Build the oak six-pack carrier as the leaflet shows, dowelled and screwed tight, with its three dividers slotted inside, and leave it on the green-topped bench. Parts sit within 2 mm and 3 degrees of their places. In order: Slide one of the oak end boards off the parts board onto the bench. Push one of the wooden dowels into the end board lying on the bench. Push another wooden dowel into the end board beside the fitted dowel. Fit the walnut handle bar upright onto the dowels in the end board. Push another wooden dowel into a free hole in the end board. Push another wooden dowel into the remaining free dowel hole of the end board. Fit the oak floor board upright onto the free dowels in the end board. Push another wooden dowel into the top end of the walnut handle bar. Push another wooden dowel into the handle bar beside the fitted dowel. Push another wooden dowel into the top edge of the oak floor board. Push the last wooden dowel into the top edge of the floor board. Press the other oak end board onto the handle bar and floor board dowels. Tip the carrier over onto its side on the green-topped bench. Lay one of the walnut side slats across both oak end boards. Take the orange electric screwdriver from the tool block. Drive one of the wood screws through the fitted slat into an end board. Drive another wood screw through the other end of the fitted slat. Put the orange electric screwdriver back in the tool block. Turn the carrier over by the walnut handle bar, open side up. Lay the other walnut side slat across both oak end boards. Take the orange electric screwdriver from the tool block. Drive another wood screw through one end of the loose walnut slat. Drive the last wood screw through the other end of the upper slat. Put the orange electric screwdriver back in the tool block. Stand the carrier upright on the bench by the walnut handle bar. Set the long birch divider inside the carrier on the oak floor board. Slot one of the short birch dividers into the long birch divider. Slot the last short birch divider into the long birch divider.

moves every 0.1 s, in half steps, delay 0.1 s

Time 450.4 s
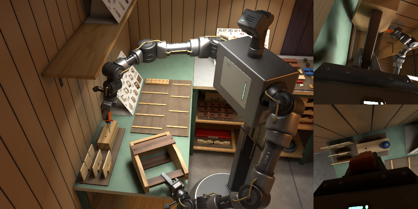C539 R421746533468595504512500599042e480671577 L496789461440500580500400500020e588742401

R601486573500494497500e516442606
R581498597500494497500e524450610
R561506614500496497500e532462615
R546512624500496497500e537480616
R539512624e544496618
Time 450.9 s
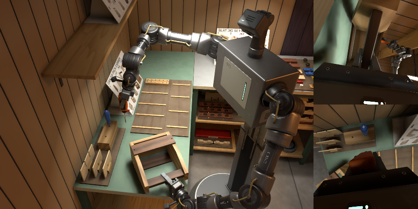C539 R444743554468595502507500600042e486659609 L496789461440500580500400500020e588742401

R537512626499496498500e551510618
R537512626500496500500
R536512621500496500500
R536512621500496500500
R536512621
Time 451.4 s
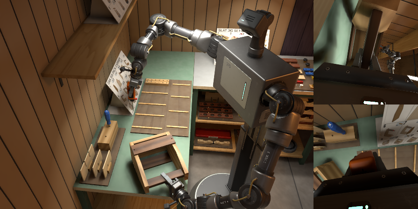C539 R451746580468595501504500600042e497662632 L496789461440500580500400500020e588742401

R535510619500496500500
R535512615
R533512613
R534512611502498499500
R534512611
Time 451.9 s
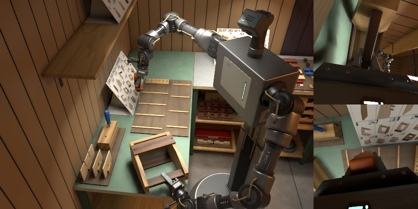C539 R460750611468595500501501600042e522670658 L496789461440500580500400500020e588742401

R533512609500498500500
R531512606500498500500
R530512601
R529512600501498502500
R530512599e569526522
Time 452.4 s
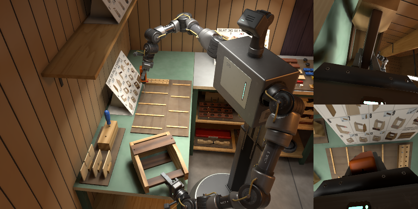C539 R466753635469595499499500600042e538675666 L496789462440500580500400500020e588742401

R530512601500498500500e565524520
R528512598
R529514600500498500500
R530512599
R530512594
